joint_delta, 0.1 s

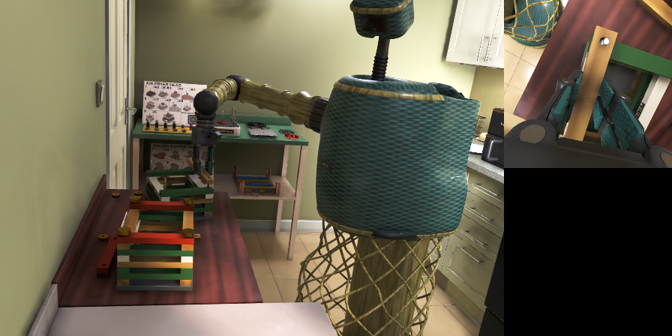R joints 102 72 81 134 96 81 -30, 527 -267 158, 3 14 -99, 100 2 4, 27. Torso joints 670. Base. Camera 990 1165 626, -40 -87 -29, -92 39 9

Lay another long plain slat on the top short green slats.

R490500492491505488489473 B500500500
